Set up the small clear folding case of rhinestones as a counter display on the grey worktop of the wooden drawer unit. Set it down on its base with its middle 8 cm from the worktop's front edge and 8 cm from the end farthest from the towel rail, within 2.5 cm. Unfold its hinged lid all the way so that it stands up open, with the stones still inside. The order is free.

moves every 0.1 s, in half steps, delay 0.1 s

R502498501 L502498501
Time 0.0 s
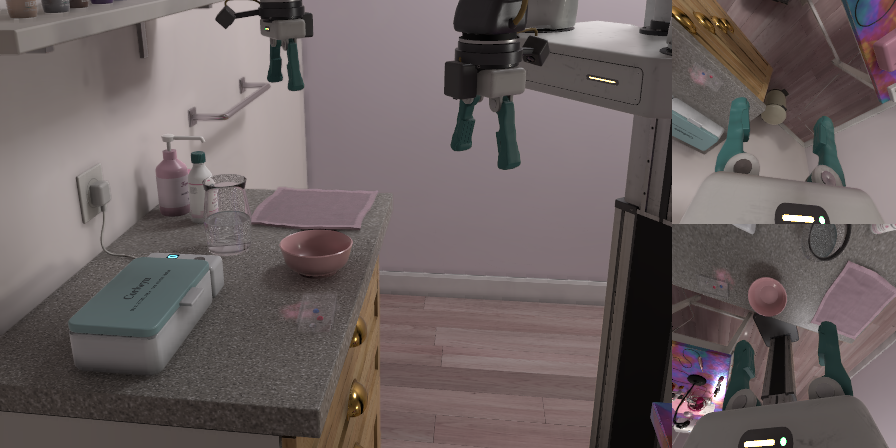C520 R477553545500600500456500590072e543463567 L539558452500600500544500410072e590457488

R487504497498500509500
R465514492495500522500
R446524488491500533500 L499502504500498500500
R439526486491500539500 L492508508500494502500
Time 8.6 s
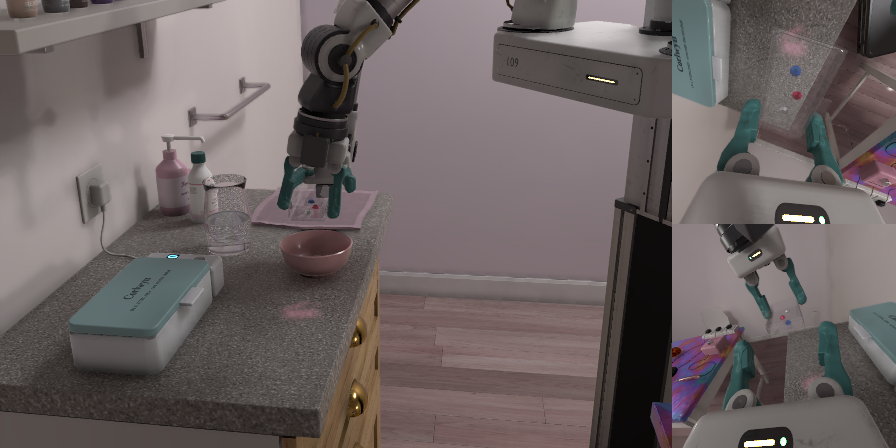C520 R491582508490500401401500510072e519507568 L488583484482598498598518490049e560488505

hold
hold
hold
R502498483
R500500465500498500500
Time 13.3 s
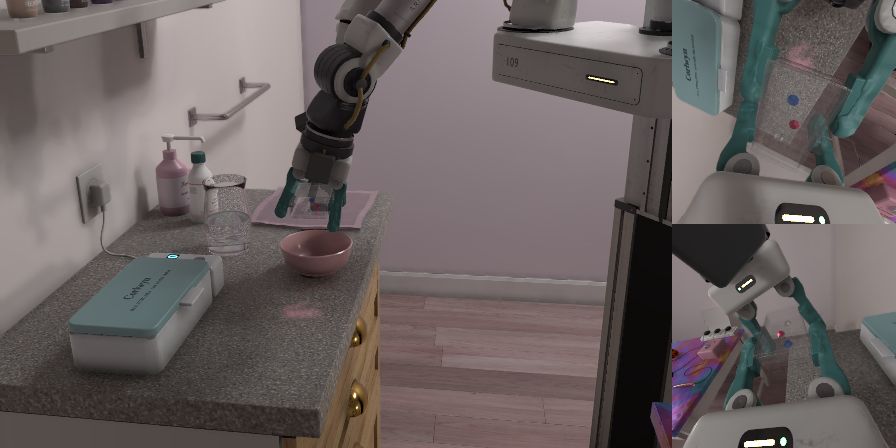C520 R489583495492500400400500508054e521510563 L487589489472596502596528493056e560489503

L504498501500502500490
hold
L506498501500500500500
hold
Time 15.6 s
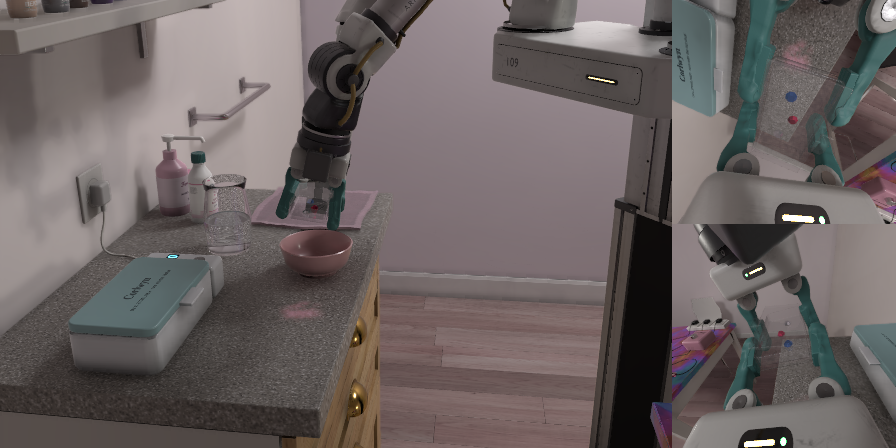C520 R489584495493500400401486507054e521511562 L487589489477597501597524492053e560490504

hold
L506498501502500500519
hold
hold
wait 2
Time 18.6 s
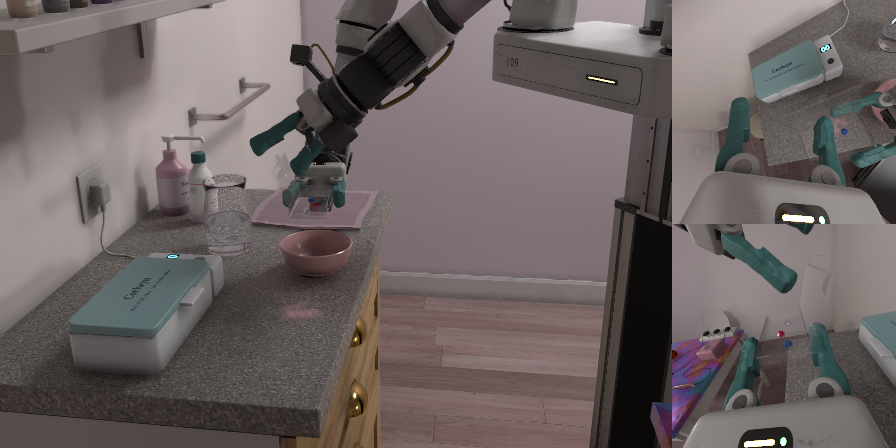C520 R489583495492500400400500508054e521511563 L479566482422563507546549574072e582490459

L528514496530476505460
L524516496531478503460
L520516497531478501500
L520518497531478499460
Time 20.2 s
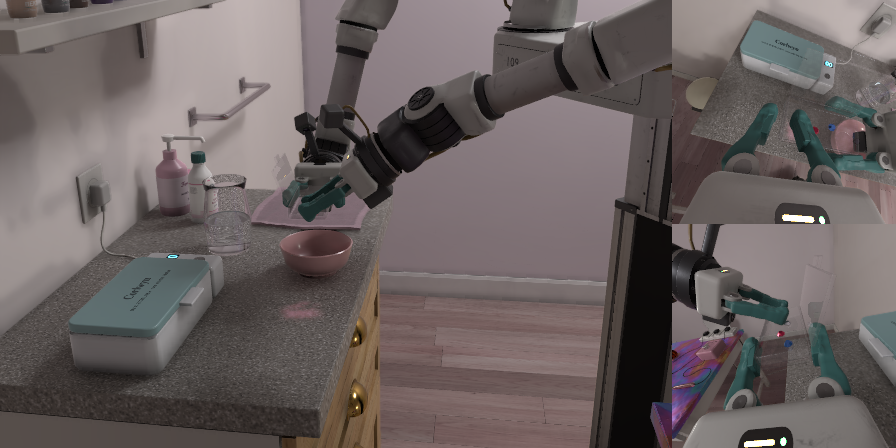C520 R489583495492500400400500508054e521511563 L487582480419559507508500600015e594518447

hold
L500498502
hold
hold
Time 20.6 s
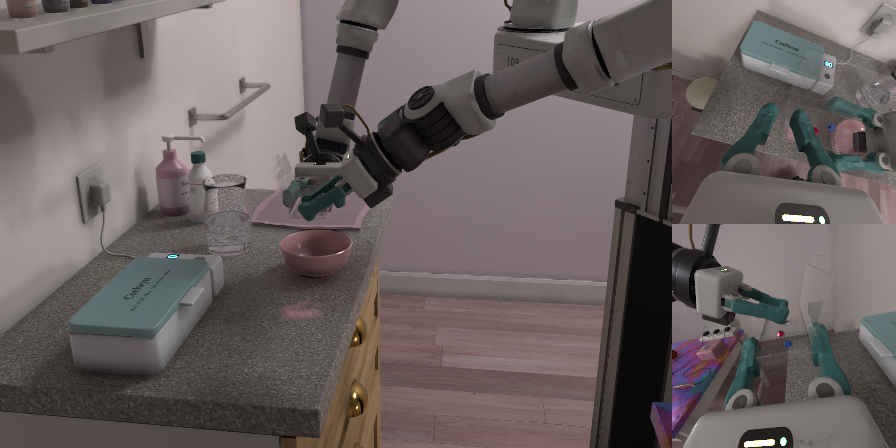C520 R489583494492500400400500508054e521511563 L487582481419559507508500600002e593518447

hold
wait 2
R500498502500500500519
hold
hold
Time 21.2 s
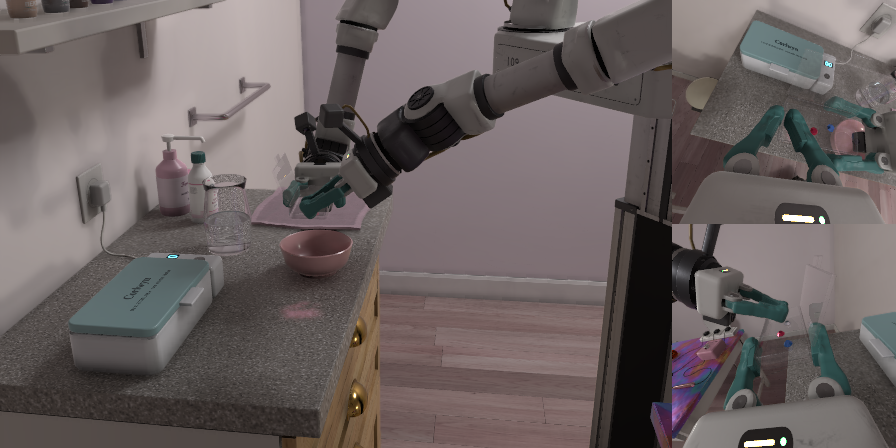C520 R489583494492500400400500508054e521511563 L487582480419559507508500600001e593518447

hold
hold
hold
Le491490504
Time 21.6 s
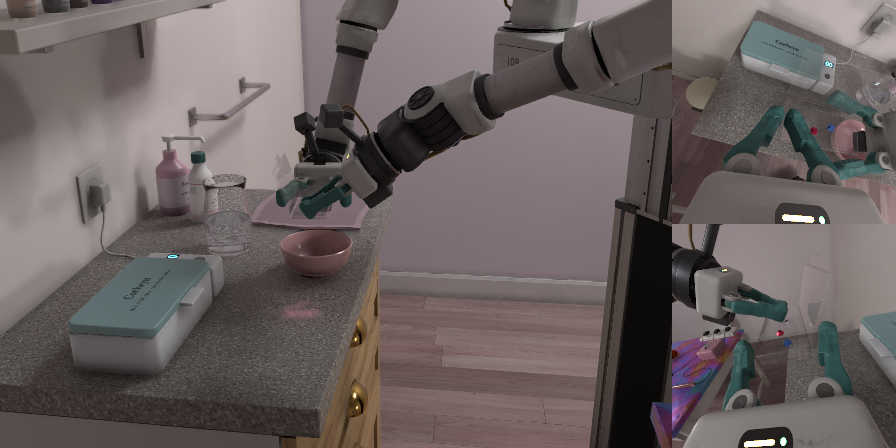C520 R489583494492500400400500508072e521511563 L487582480419559507508500600001e593518447

hold
hold
hold
Re500502500 Le455416527
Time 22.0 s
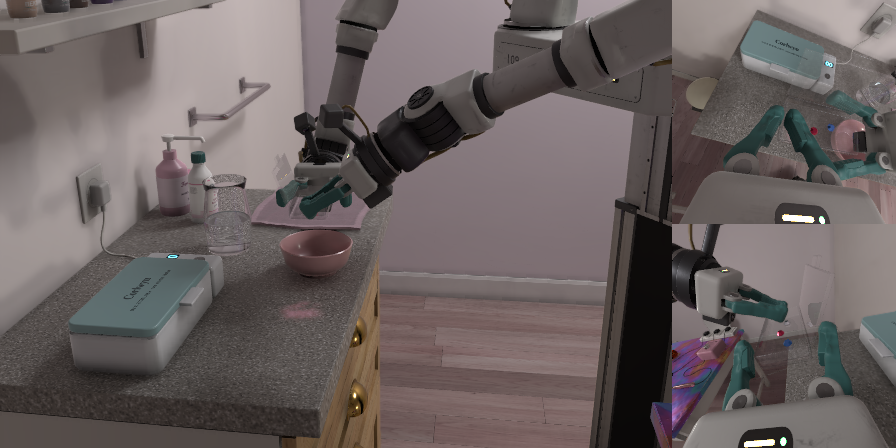C520 R489583494492500400400500508072e521511563 L487582480419559507508500600001e593516448

R502498510 L502498491e450402532
R504498528 L499494469
R505498546 L497502451500498498500
R507496556 L492516440500492500500
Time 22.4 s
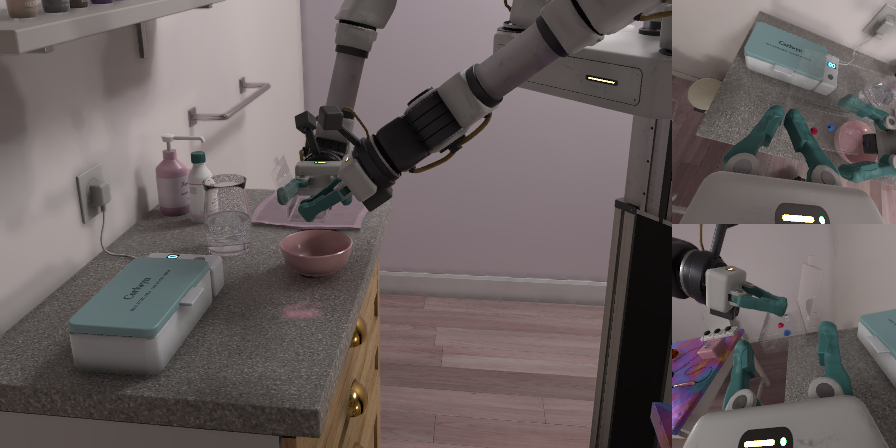C520 R489583499492500400400500508072e520510565 L486582475419559506508500600001e588504451

R507498564 L487538435500486500500
R507498566 L479560435500476500500
R504498563 L475576436500470500500
R504498552 L473584438500466500500
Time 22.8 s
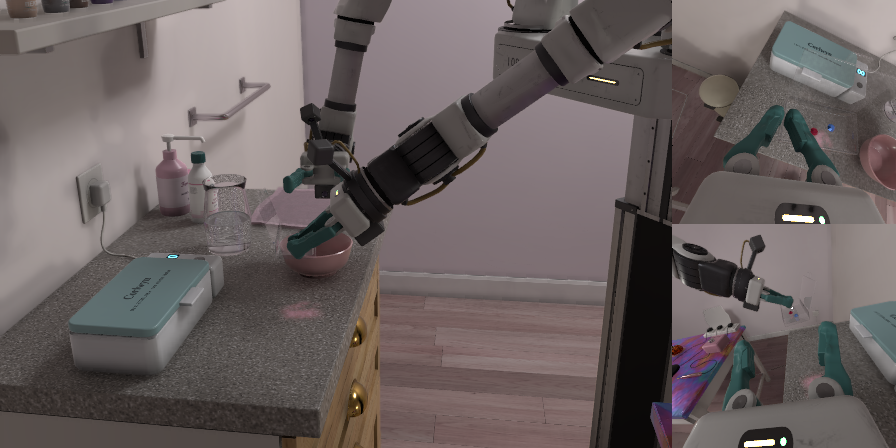C520 R491583512492500400400500508072e519507570 L482593462419559495494499600001e585515452

R505500540 L474586440498466500500e464582539
R505500521 L476584442498466500500e460580550
L480578451499470502500e464574558
L488570468500480502500e474572553
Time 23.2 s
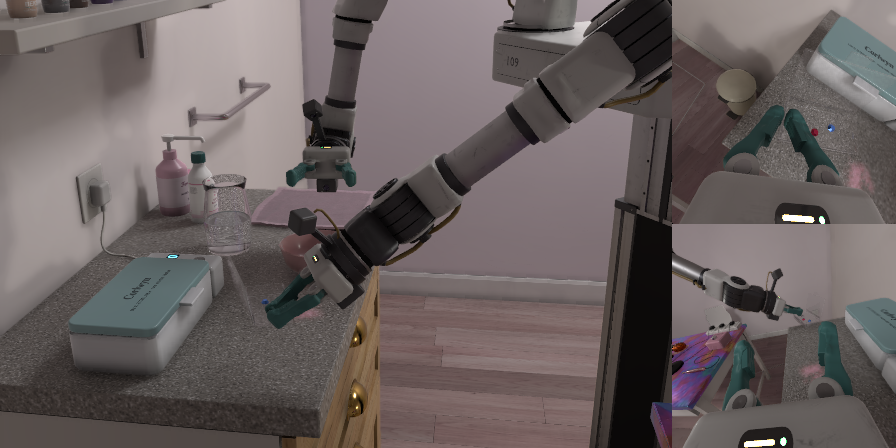C520 R491583517492500400400500508072e518507572 L476610450422559478472500596001e578531461

L496560484e485564549
L503550495e492556543
L504540501e495546538
L504532501e494538534
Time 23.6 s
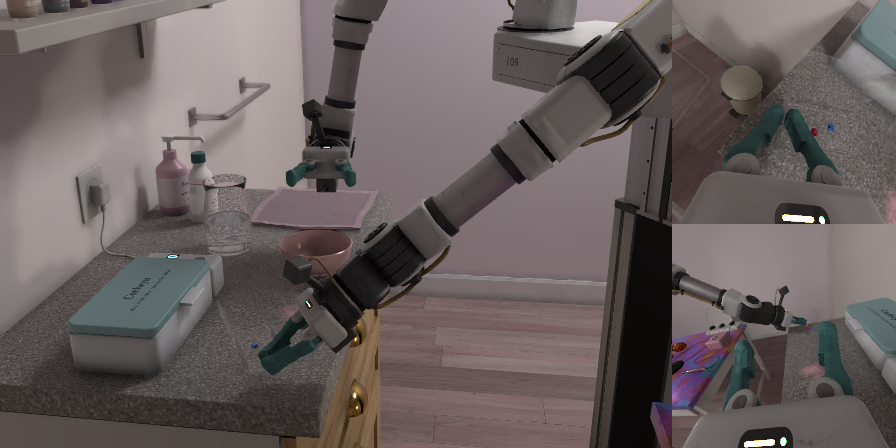C520 R491583517492500400400500508072e518507572 L475621448423558475469500595001e576542469

L504522501e495528530
L504510501e496516519
Le498506509
R502498500
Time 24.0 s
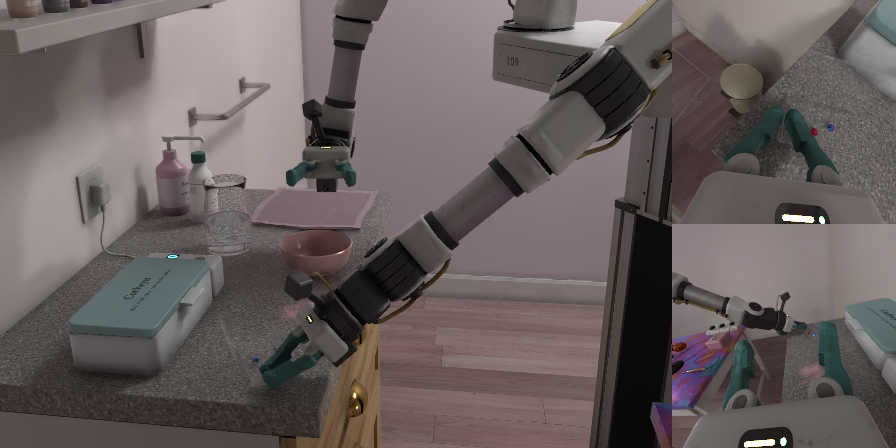C520 R491583517492500400400500508072e518507572 L475624447423558475469500595001e576545473

hold
L503500503500500500510
L503500503500500500509
hold
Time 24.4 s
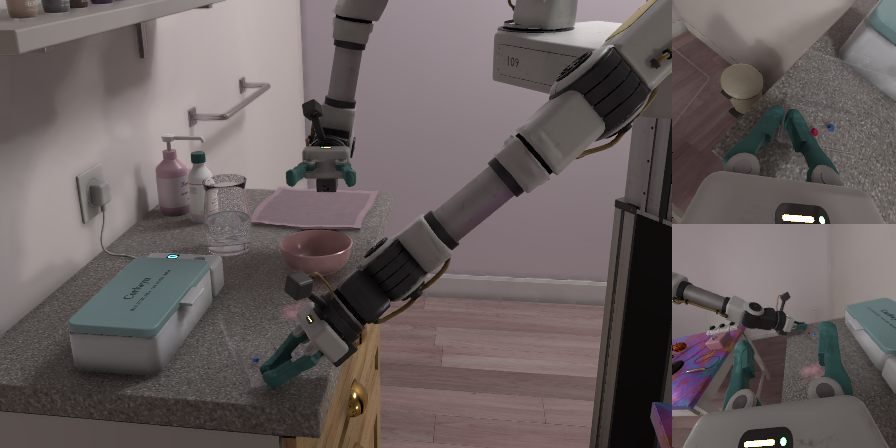C520 R491583517492500400400500508072e518507572 L475624447423559475468500595001e575545473

hold
hold
hold
hold
L505486503
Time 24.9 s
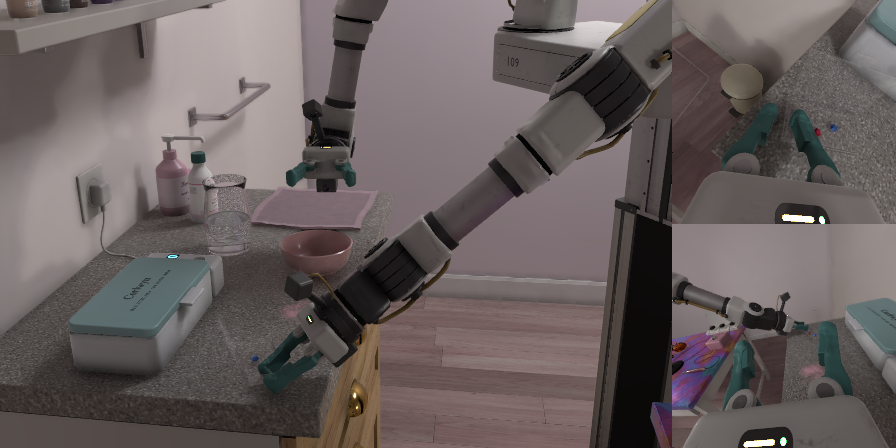C520 R491583517492500400400500508072e518507572 L475624447423558475468500595015e576545473

L507470504500500500540
L511456502500500498540
L514452505501500498540
L522444507503500493540
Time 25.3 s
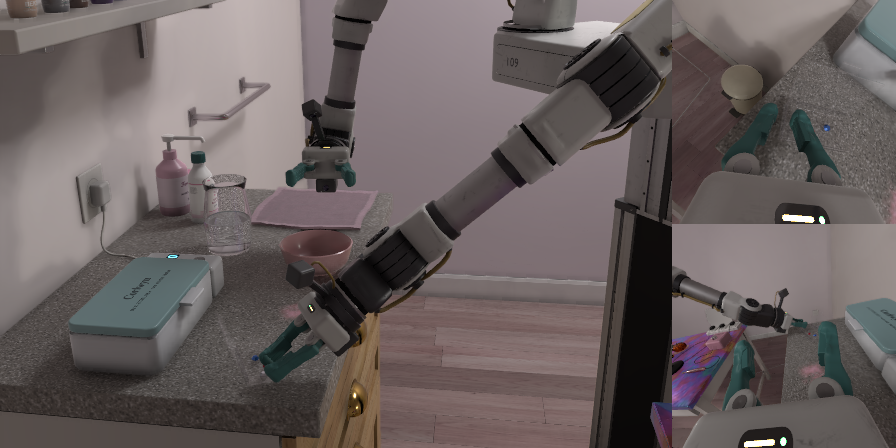C520 R491583517492500400400500508072e518507572 L476618448423559475469500595015e577536465

L533436511505500486540e506414457
L542428513504500483538e502394467
L544426514506500482500e501388479
L540434511507500484500
